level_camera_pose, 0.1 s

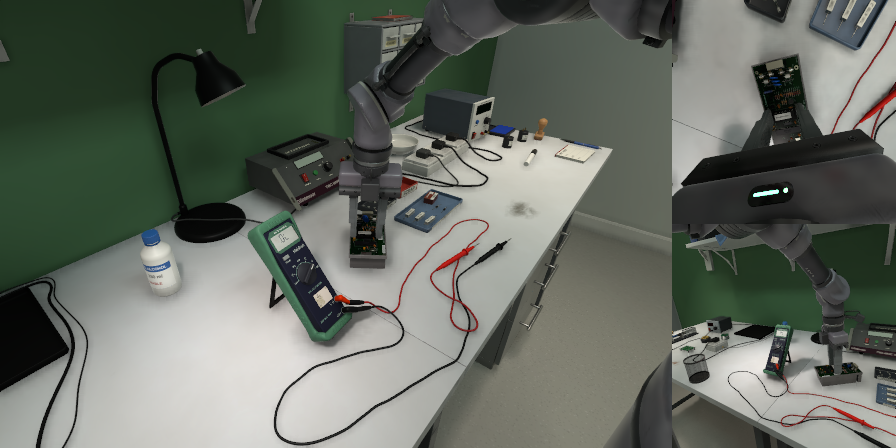R 55 417 632, -2 100 10, 100 3 -7, 40. Camera 1171, -1 54 84, 100 2 0
R514604408498600510600503493040

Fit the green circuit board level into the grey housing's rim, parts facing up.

R514604408498600510600503493055
